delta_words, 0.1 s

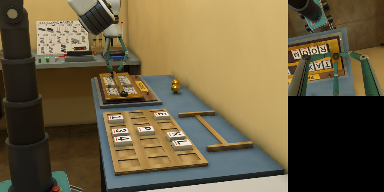R -140 304 1433, 0 100 0, 49 0 87, 35, tips 0 -24 200, 21 12 199, -21 12 199. Base. Camera 360, 0 29 96, 100 0 0

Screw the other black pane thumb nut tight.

R up 1 ccw 4 open 1t500500500i500500500m500500500 B500500500
